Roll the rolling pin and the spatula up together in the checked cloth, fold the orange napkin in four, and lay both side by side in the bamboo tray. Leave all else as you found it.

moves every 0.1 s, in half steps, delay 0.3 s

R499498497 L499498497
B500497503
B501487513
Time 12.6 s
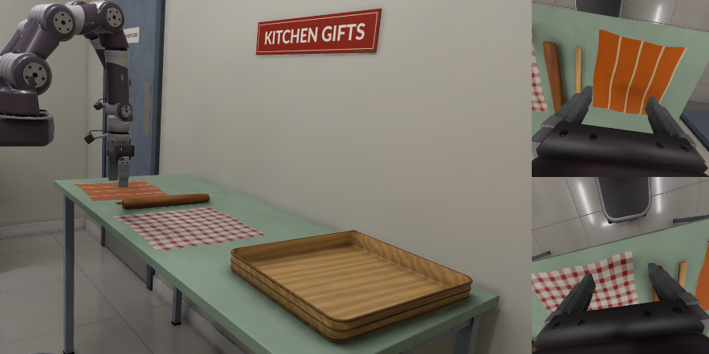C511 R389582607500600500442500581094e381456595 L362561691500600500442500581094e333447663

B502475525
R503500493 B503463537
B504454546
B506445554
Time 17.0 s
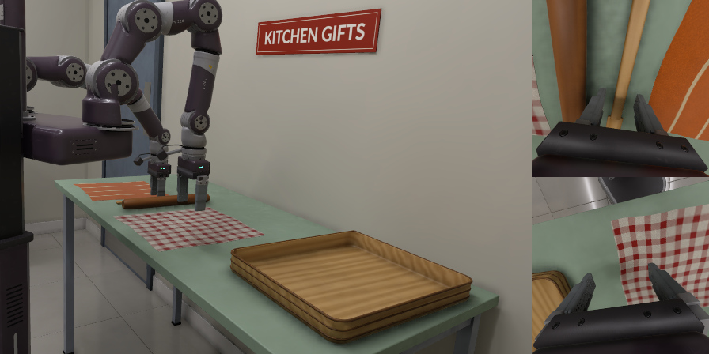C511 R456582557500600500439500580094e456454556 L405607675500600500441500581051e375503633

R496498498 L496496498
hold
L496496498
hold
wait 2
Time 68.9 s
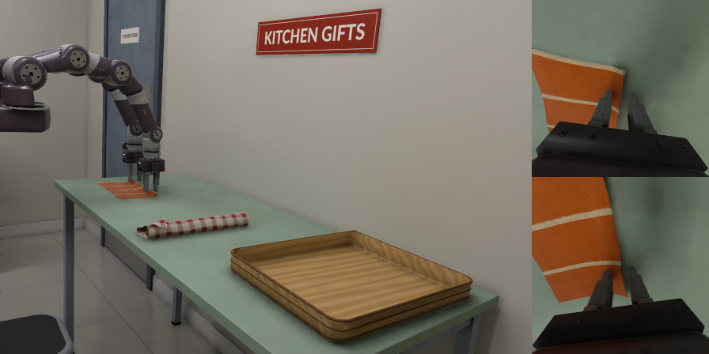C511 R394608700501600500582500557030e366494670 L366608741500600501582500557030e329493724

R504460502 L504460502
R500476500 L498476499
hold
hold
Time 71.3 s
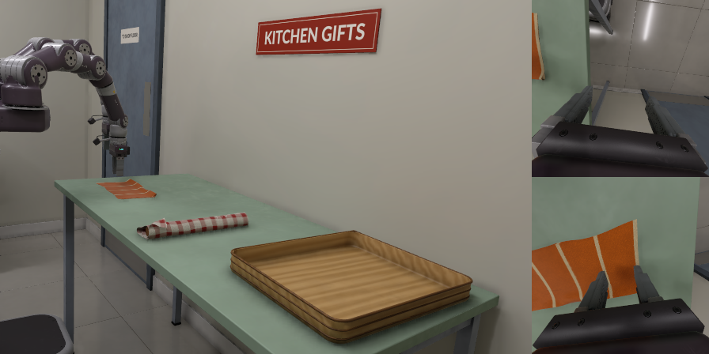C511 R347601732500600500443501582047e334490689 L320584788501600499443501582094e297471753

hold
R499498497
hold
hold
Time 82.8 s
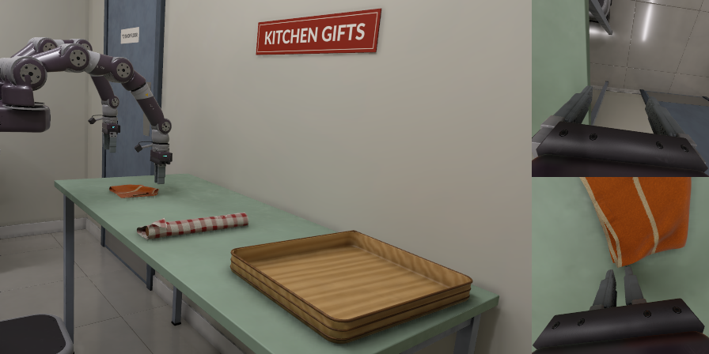C511 R400599702500600500441500581018e367490669 L320584788500600499443500582094e297471753

R400502531499490502513
R410508527499492502500
R426512521502494501500
R449512514
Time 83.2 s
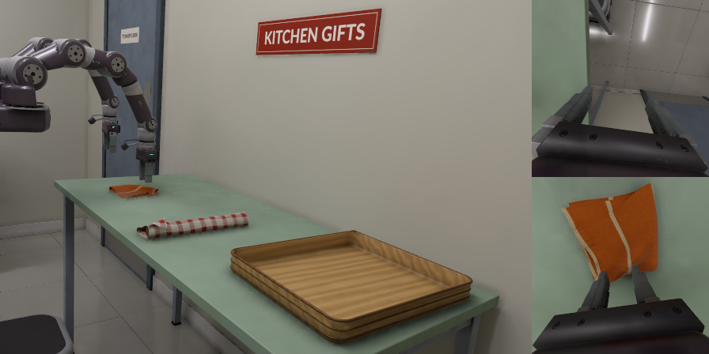C511 R383599708501600500435500576041e358485674 L320584788500600499443500582094e297471753

R471508506
R487504500
R496500498
hold
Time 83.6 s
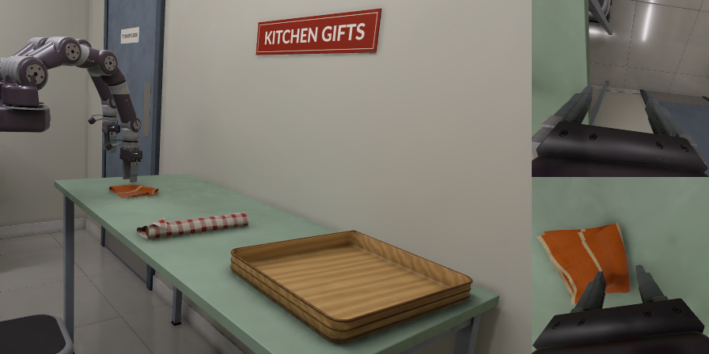C511 R367602713501600500432500573054e349485679 L320584788500600499443500582094e297471753

hold
R500508496498502499500
R499518493496504498500
R500526491495506497500
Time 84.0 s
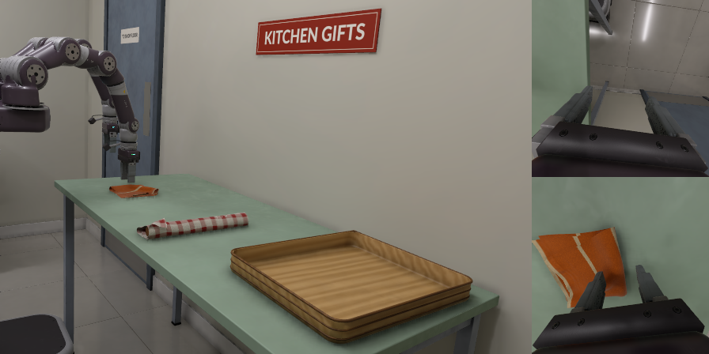C511 R365602713500600500432500573054e348486680 L320584788500600499443500582094e297471753

R502532492495506496500
R500528496
R499520497
R499514497
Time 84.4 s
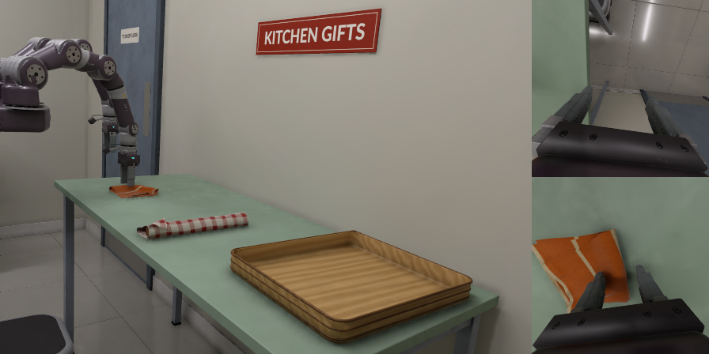C511 R365607712501600497435503576054e348489681 L320584788500600499443500582094e297471753

R499508497
hold
hold
hold
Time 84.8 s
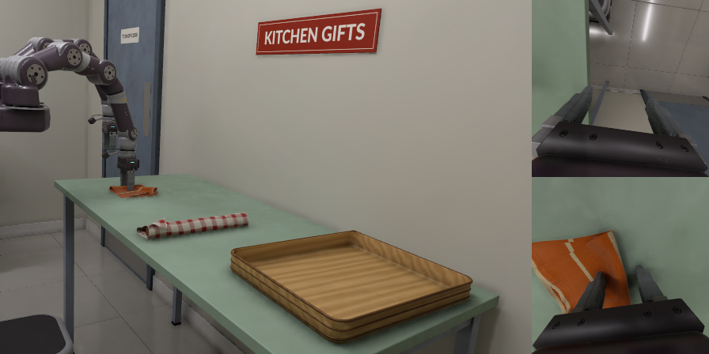C511 R365611712502600497435504576054e348494682 L320584788500600500443500582094e297471753

hold
R499506497500500500460
R497506497500500500460
R498506495498500499460
R498506495500500500492
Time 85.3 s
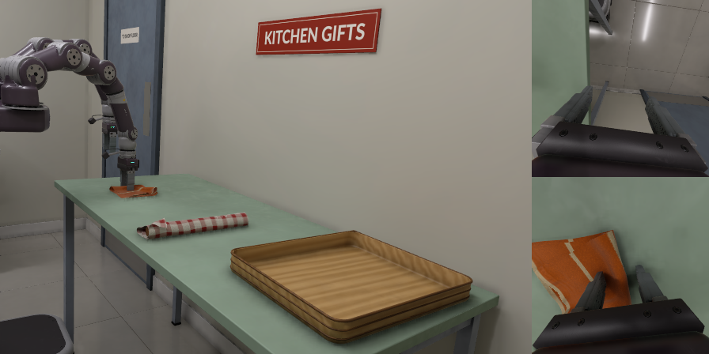C511 R365611712502600497435504576054e348494682 L320584788500600499443500582094e297471753

hold
R499508493500500500495
R499508493500500500495
hold
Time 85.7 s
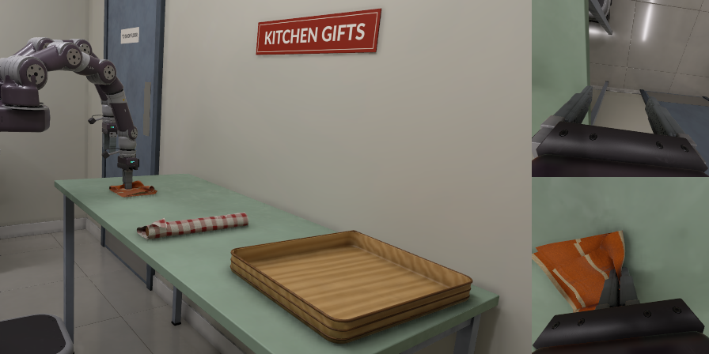C511 R365610712503600497435504576009e347493682 L320584788500600499443500582094e297471753

hold
R496504494
R497496492
R498484495
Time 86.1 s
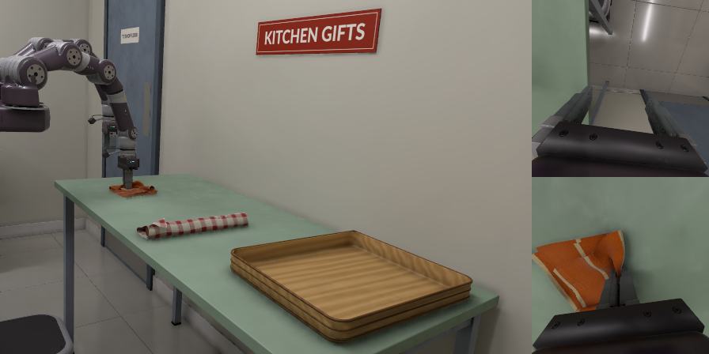C511 R365610712503600497435504576007e347493682 L320584788500600499443500582094e297471753

R499472497
R499474497
R499482497
R499490497
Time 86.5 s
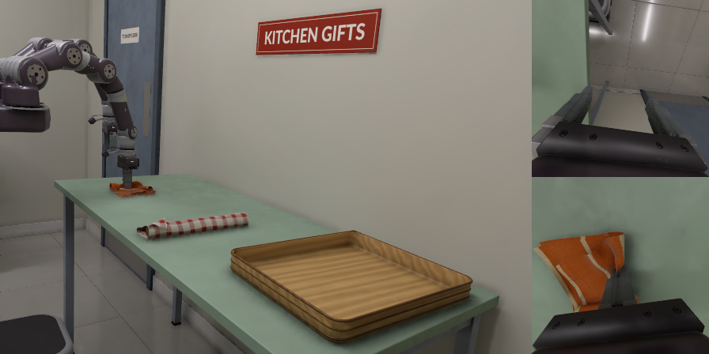C511 R365609712503600497435504576003e347491681 L320584788500600499443500582094e297471753

hold
R499498497
hold
R501496498
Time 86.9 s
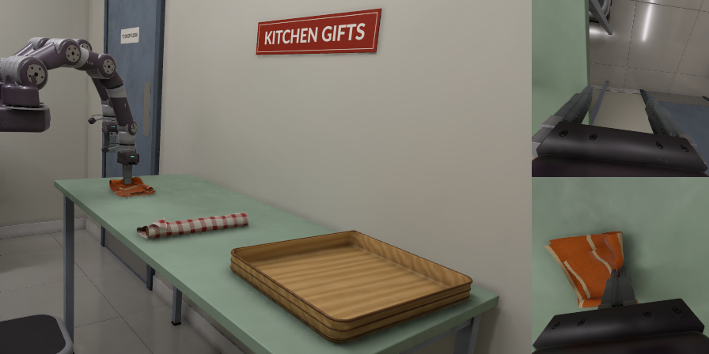C511 R365605712503600497435504576003e347488681 L320584788500600499443500582094e297471753

R503488493
R508474488
R514454480501500503500
R519438473503500503500
R522426473503500503500
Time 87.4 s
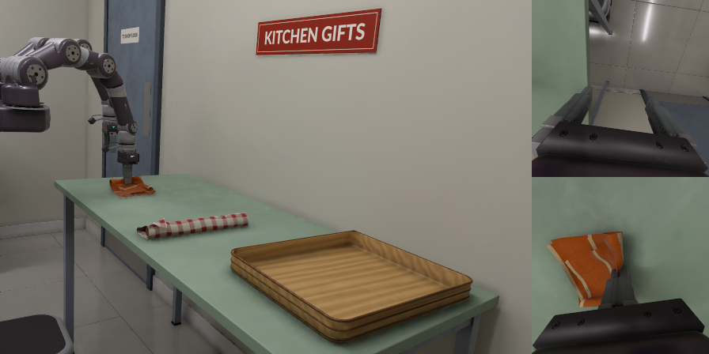C511 R365604711503600497435504576003e347487681 L320584788500600499443500582094e297471753

R521420474503500503500
R513412482
R508406488
R503404495500500500500
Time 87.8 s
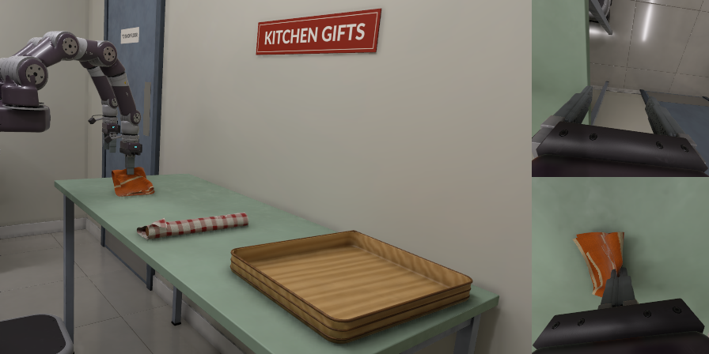C511 R369591707501600499435501576003e349475675 L320584788500600499443500582094e297471753

R501410498
R499430497
R499454497
R501478498
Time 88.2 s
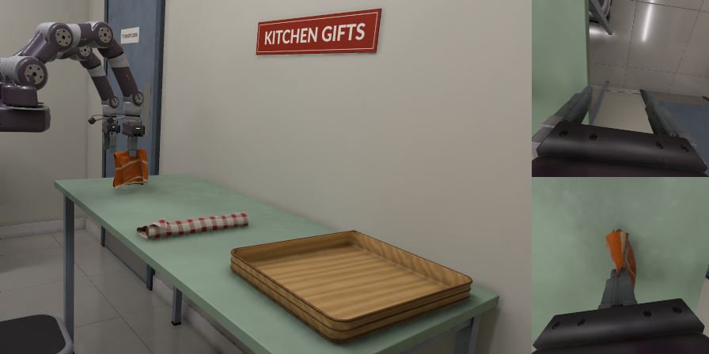C511 R371572704500600500435500576003e347460668 L320584788500600499443500582094e297471753

hold
hold
R499498497
hold
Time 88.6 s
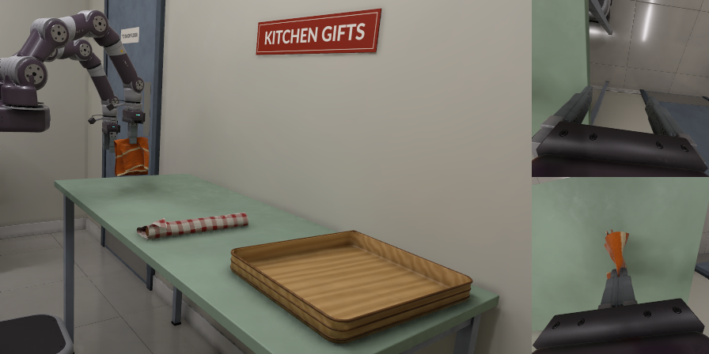C511 R371561704500600500435500576003e345453664 L320584788500600499443500582094e297471753

hold
hold
hold
hold
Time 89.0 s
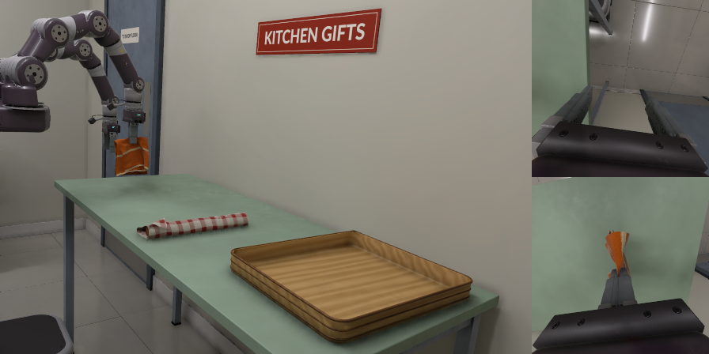C511 R371561704500600500435500576003e345453664 L320584788500600499443500582094e297471753

hold
B500499500
B501496500
B501491500
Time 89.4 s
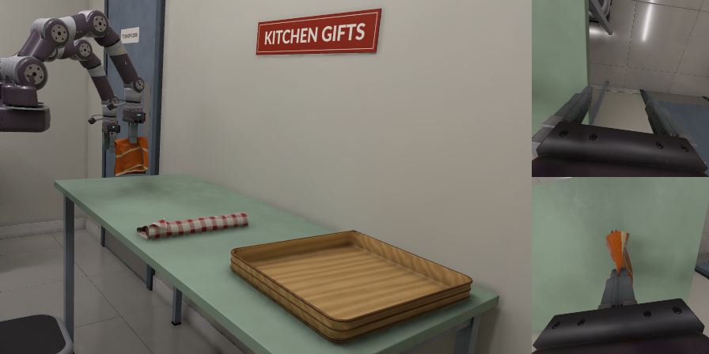C511 R371561704500600500435500576003e345453664 L320584788500600499443500582094e297471753

B502487499
B503482499
B503478499
B504473499
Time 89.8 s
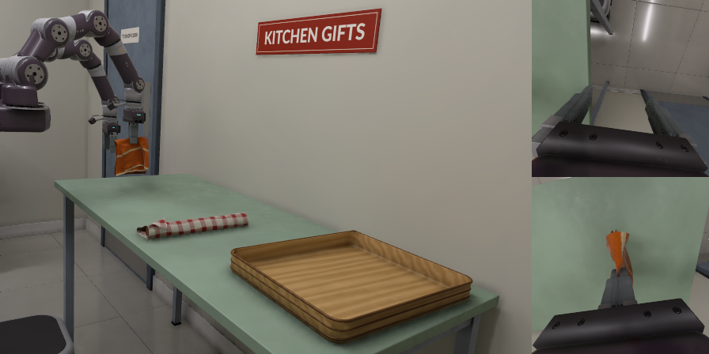C511 R372561703500600500435500576003e346453663 L321584787500600499443501582094e299471751

B505469498
B505465498
B505462498
B506458498
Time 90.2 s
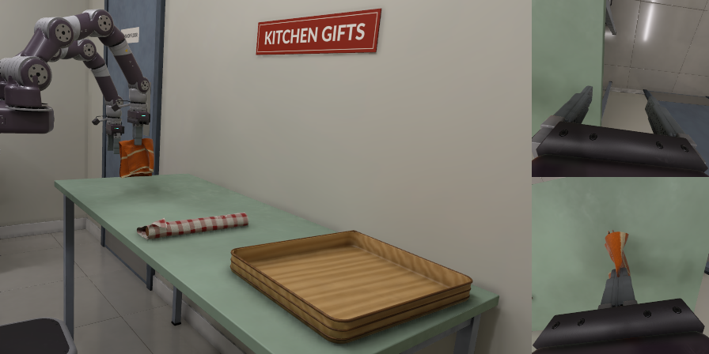C511 R379561696500600500436500576003e353453656 L328584779500600499443500582094e306471744

B507454497
B508450497
B508447497
B508444497
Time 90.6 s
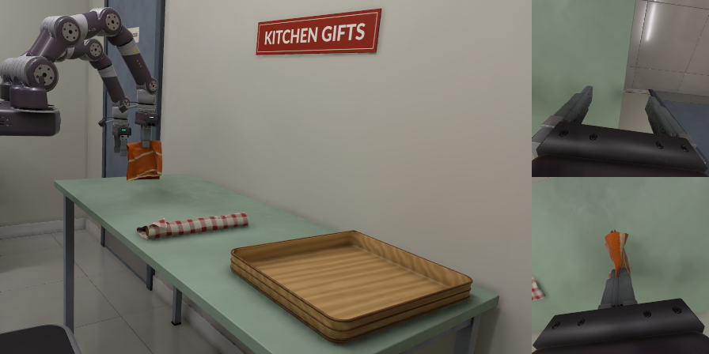C511 R391561683500600500436500577003e365453643 L341584766500600499444501583094e318471731

B509441497
B510438497
B510436497
B509434497
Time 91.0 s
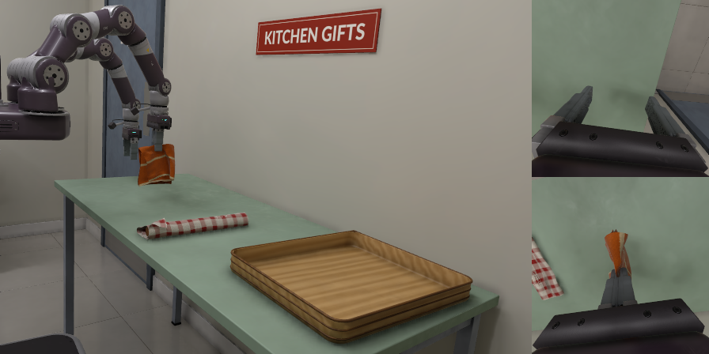C511 R408561664500600500437500577003e381453625 L358584749500600499445500583094e335471714

B510433497
B510431496
B510429496
B511428496
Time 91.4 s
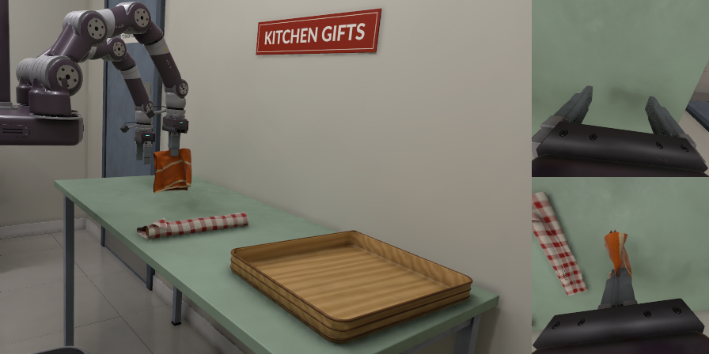C511 R427561642500600500437500578003e400453603 L379584727500600499445500584094e355471692

B511428496
B511427496
B511426496
B511426497
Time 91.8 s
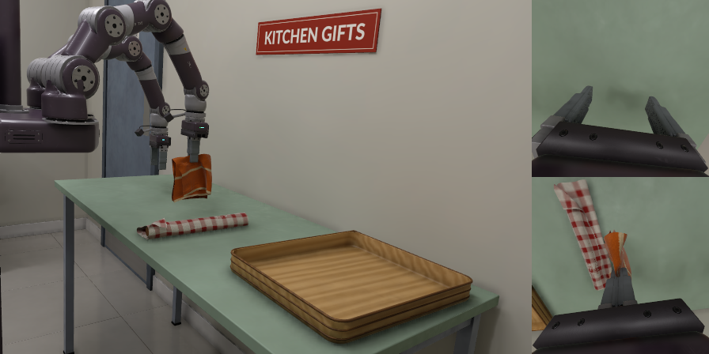C511 R449561617500600500438500579003e421453578 L401584703500600499446500584094e377471668

B511427497
B511428496
B510429496
B510430496
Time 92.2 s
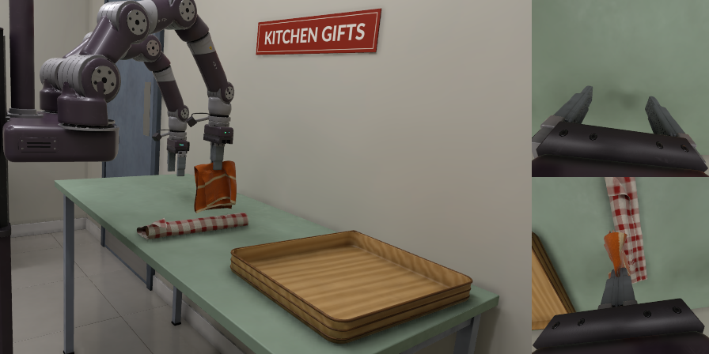C511 R471561591500600500439500579003e442453553 L424584677500600499447500585094e399471643

B510432496
B510433497
B510435497
B509437497
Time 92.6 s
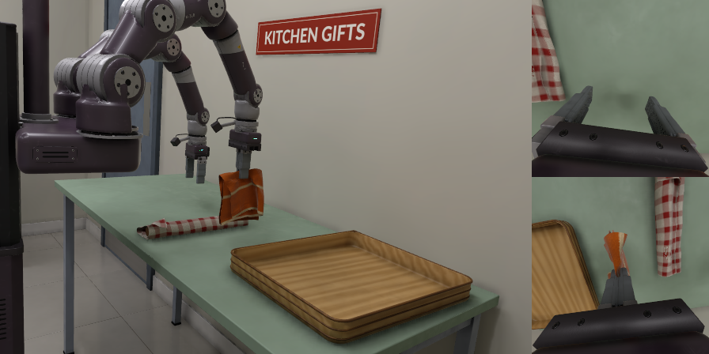C511 R492561565500600500440500580003e463453527 L446584652500600500448500586094e421471618

B509440497
B509442497
B508445497
B507449497
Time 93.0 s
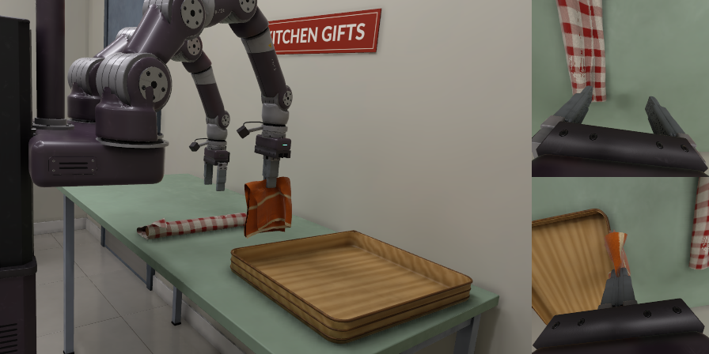C511 R511561542500600500441500581003e482453504 L466584629500600500449500586094e440471595

B507451497
B507455498
B507459498
B506463498
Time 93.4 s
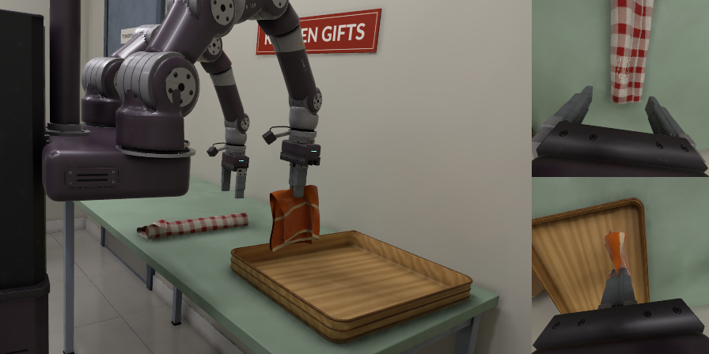C511 R527561521500600500442500581003e497453484 L483584609500600500450500587094e457471576

B505467498
B504471499
B503475499
B503480499
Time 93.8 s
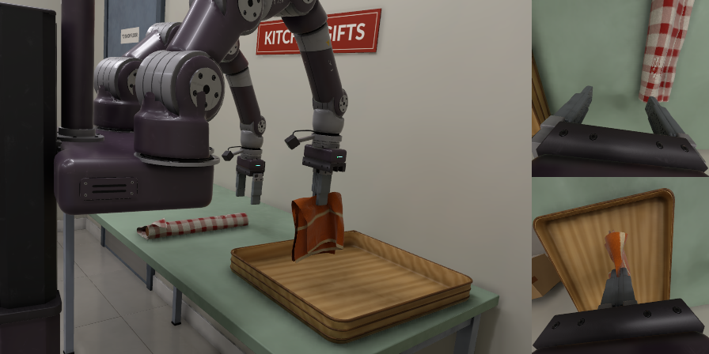C511 R539561506500600500442500582003e509453469 L495584594500600500451500587094e469471561

B503485499
B502489499
B501493500
hold
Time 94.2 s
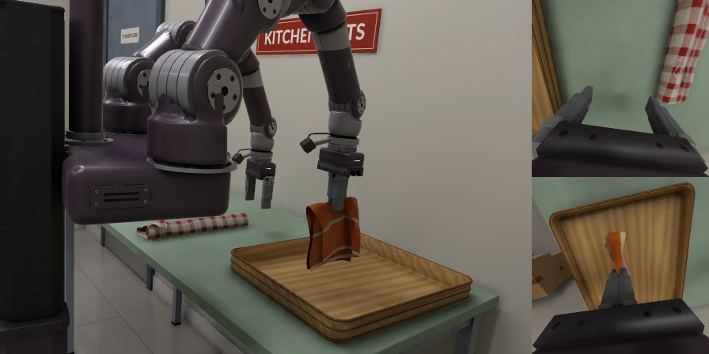C511 R546561497500600500443500582003e516453460 L503584584500600500451500587094e477471552

hold
hold
hold
hold
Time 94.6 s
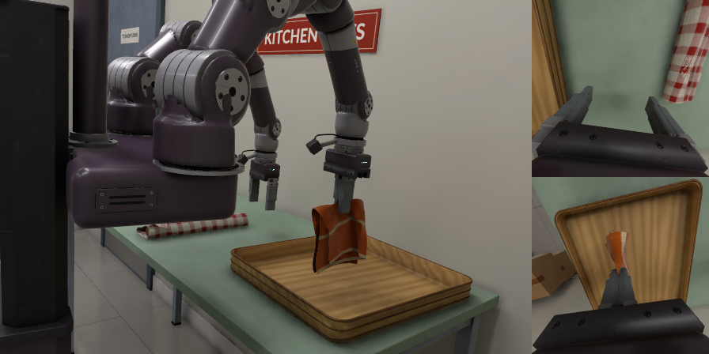C511 R548561494500600500443500582003e518453457 L505584582500600500451500587094e479471549

R503498495
R511500485
R523504475
R543510456
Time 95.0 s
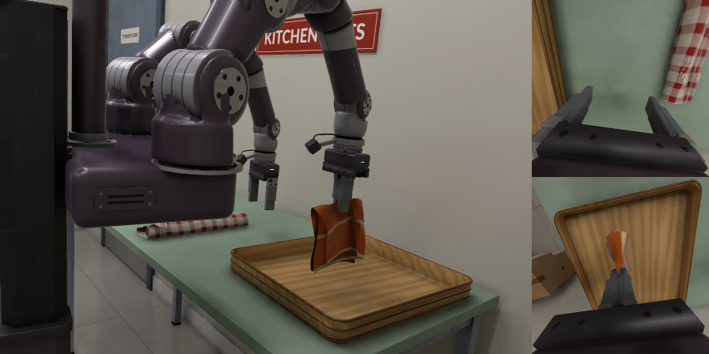C511 R548561494500600500443500582003e518453457 L505584582500600499451500587094e479471549

R559514439
R569518431
R570520429500498500500
R563526436
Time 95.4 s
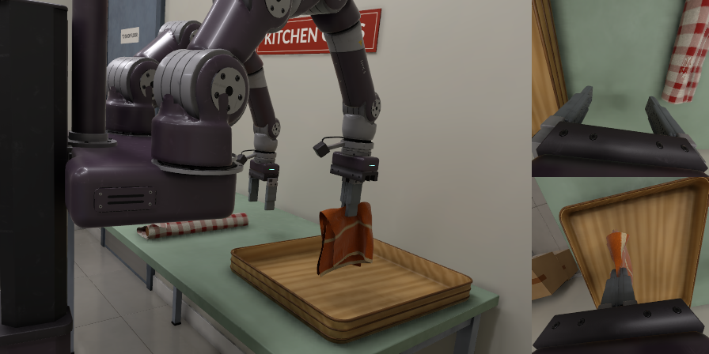C511 R554562489500600500443500582003e522454455 L505584582500600499451500587094e479471549

R549538448
R527548471499500497500
R505556494
R488554516
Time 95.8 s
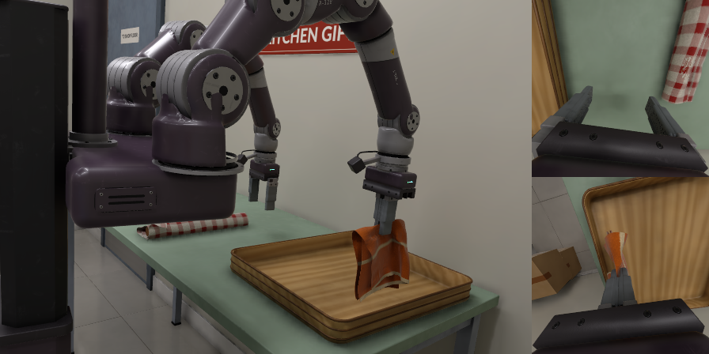C511 R569567476499600500442499581003e532458448 L505584582500600500451500587094e479471549

R476546533
R470542541
R467542542
R468544540
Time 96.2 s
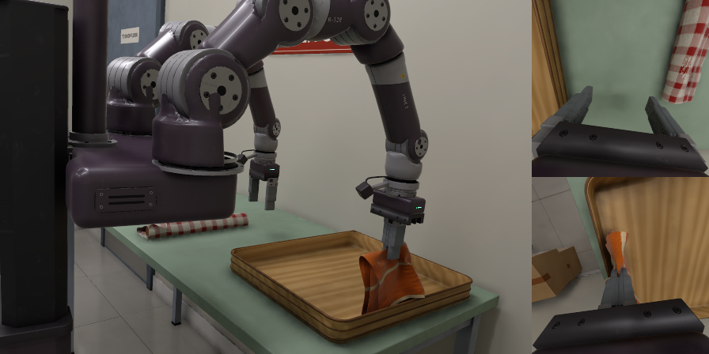C511 R571579474499600500442500581003e536467449 L505584582500600500451500587094e479471549

R469544539
R469544539
R471542539
R471540539
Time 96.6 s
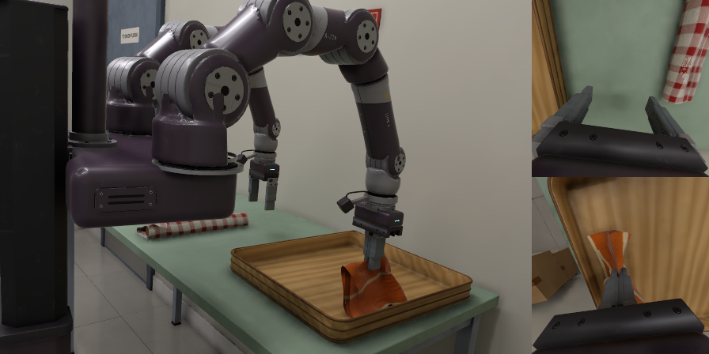C511 R565589483500600499442500581003e535475457 L505584582500600500451500587094e479471549

R472536538
R472530536
R472526536
R476520533
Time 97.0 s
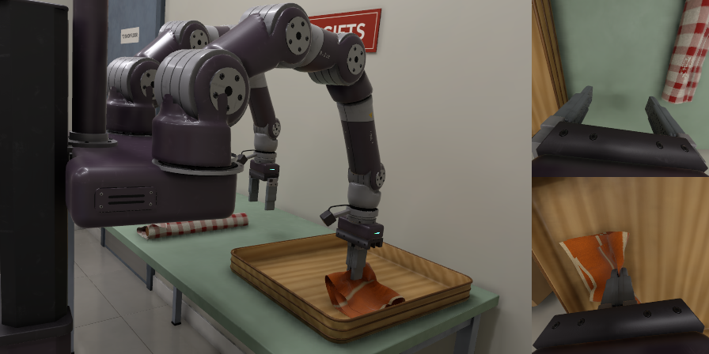C511 R558599492500600499442500581003e532484464 L505584582500600500451500587094e479471549

R478516527
R485510517
R490504511
hold
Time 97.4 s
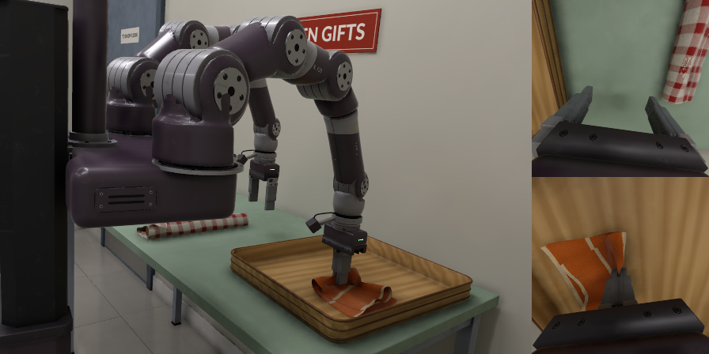C511 R552605500500600499442501581003e528490469 L505584582500600499451500587094e479471549

R498498499
hold
hold
R499498497500500500512
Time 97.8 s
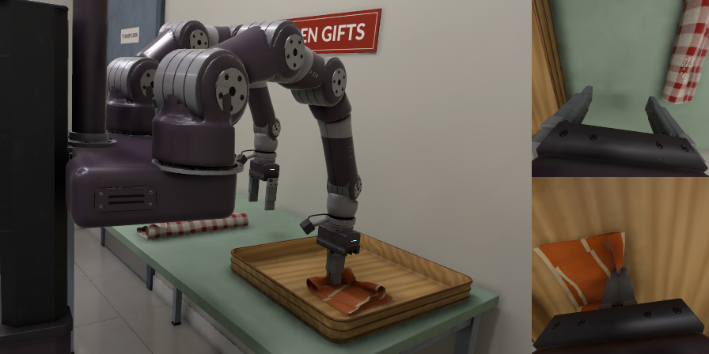C511 R550607503500600500442500581003e526492471 L505584582500600499451500587094e479471549

hold
hold
hold
R498498499502500501515
R493498506
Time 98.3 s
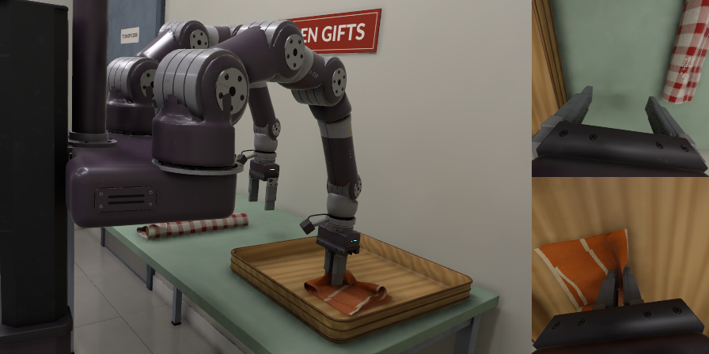C511 R550607503500600500442500581015e526492471 L505584582500600499451500587094e479471549

R487498514
R478500527
R472500536
R472494536
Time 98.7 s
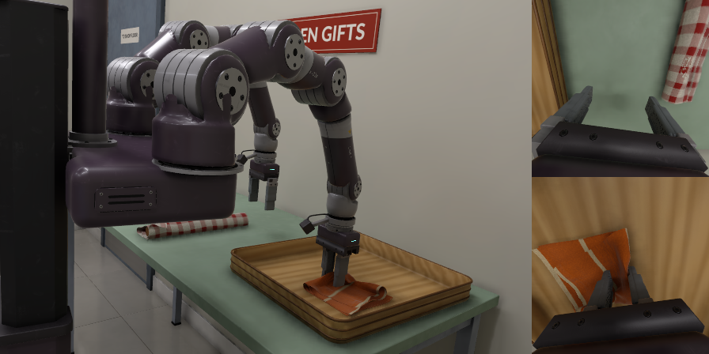C511 R550607504500600500442499581030e526492471 L505584582500600499451500587094e479471549

R478482529
R485460517
R495442506
R497444501500500500500
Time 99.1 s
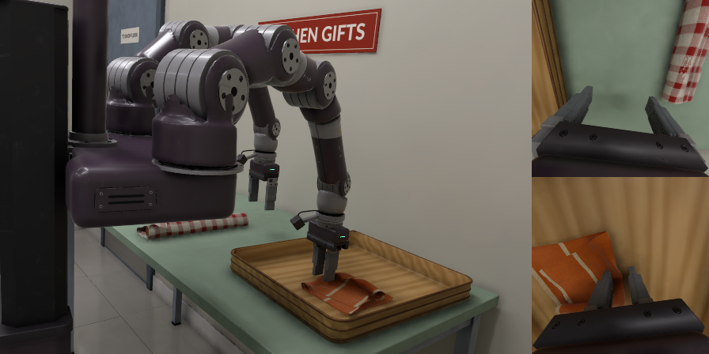C511 R544607511500600500442500581030e522494475 L505584582500600499451500587094e479471549

R496456498
R498476499
hold
hold
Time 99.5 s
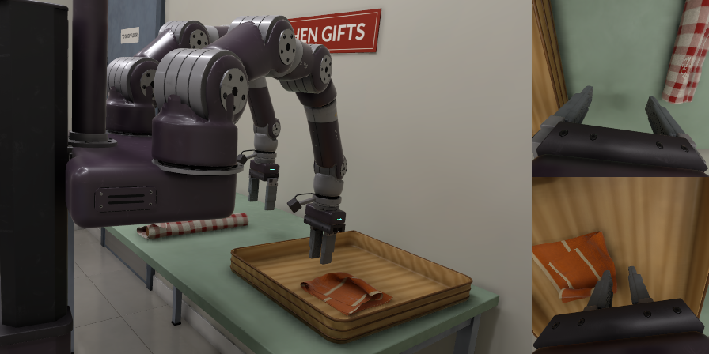C511 R543597514500600500442500581030e520486475 L505584582500600499451500587094e479471549

R499498497
R500498496 L501498494
R505498485500498500500 L511498481498498499500
R513502471500496500493 L528500464495498496483
